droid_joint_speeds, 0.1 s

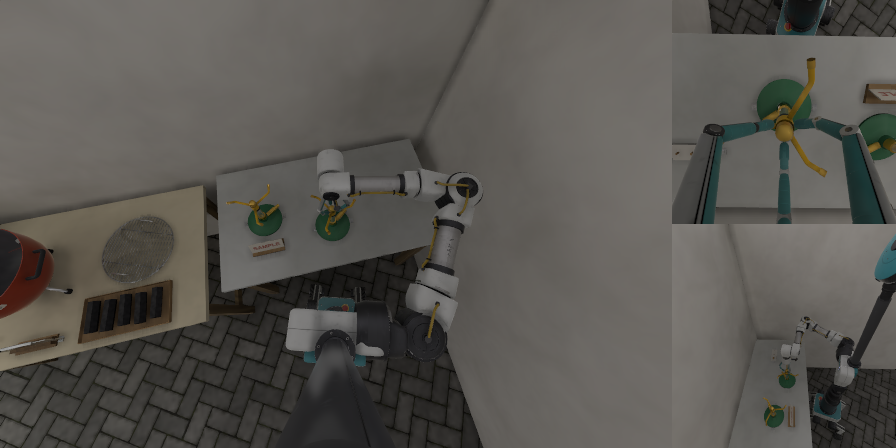R joints 101 23 -89 118 99 -91 18, 469 41 190, 0 0 -100, 22 98 0, 35, tips 0 -24 199, 21 12 199, -21 12 199. Torso joints 332. Base. Camera 77 -2 1031, 36 2 -93, 6 -100 0

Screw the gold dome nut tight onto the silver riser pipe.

[-0.12, 0.01, 0.13, 0.00, -0.05, -0.10, -1.98, 0.80, 0.000, 0.000, 0.000, 0.000, 0.000, 0.000, 0.000, 0.000, 0.000, 0.000, 0.000, 0.000, 0.00]
